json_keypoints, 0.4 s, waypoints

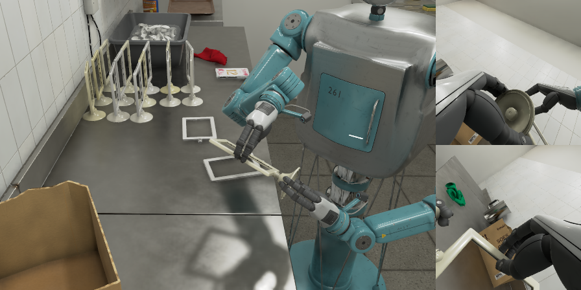R 528 -41 226, 54 -9 -84, 81 30 50, 9, tips 15 34 124, 24 58 125, 7 59 125. L 459 55 163, 9 -93 35, -81 -27 -52, 78, tips 15 0 124, 21 -96 125, 5 -92 125. Camera 1168 500 767, -61 -60 -52, -70 71 1
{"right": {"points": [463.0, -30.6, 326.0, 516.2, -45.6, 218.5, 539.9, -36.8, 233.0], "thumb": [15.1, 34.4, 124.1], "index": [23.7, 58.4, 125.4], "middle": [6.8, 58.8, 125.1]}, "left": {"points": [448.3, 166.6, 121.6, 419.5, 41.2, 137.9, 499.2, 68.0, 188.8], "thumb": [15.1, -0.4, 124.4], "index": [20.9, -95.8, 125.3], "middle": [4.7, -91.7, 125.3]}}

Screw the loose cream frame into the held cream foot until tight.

{"right": {"points": [463.1, -30.6, 326.2, 520.0, -44.1, 220.9, 536.3, -38.2, 230.8], "thumb": [17.7, 51.3, 118.2], "index": [22.4, 51.1, 123.0], "middle": [6.0, 50.7, 121.8]}, "left": {"points": [450.9, 169.2, 132.8, 454.5, 42.8, 119.8, 464.0, 62.4, 200.5], "thumb": [17.1, -13.4, 125.4], "index": [21.0, -86.3, 126.4], "middle": [4.1, -90.2, 125.2]}}
